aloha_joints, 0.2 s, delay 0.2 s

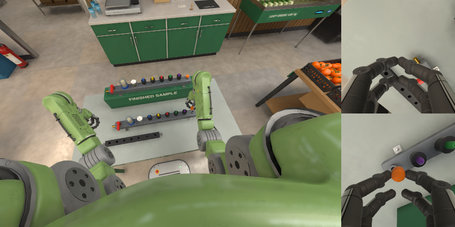R joints 6 -1 36 81 114 155 44, 490 -243 950, -1 0 -100, 45 89 0, 20, tips 18 -17 147, 18 19 147, -18 13 145, -18 -12 145. L joints 30 -8 59 61 122 145 -128, 452 414 971, 0 0 -100, 76 -65 0, 0, tips 18 6 146, 18 -7 146, -18 -6 146, -18 7 146. Torso joints 805. Base. Head -10 62. Camera 97 -11 1633, 46 -8 -88, -18 -98 0
[0.530, -0.137, 1.023, 1.058, 2.137, 2.527, -2.241, 0.00, 0.018, 0.006, 0.146, 0.018, -0.007, 0.146, -0.018, -0.006, 0.146, -0.018, 0.007, 0.146, 0.113, -0.025, 0.621, 1.417, 1.985, 2.711, 0.769, 0.16, 0.018, -0.017, 0.147, 0.018, 0.019, 0.147, -0.018, 0.013, 0.145, -0.018, -0.012, 0.145, 0.805, 0.000, 0.000, 0.000, -0.179, 1.079]

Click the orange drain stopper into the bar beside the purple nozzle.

[0.530, -0.138, 1.024, 1.059, 2.137, 2.527, -2.242, 0.00, 0.018, 0.003, 0.145, 0.018, -0.004, 0.144, -0.018, -0.002, 0.145, -0.018, 0.003, 0.145, 0.154, 0.054, 0.489, 1.432, 2.068, 2.612, 0.928, 0.03, 0.018, -0.010, 0.145, 0.018, 0.008, 0.144, -0.018, 0.010, 0.144, -0.018, -0.008, 0.144, 0.805, 0.000, 0.000, 0.000, -0.181, 1.078]
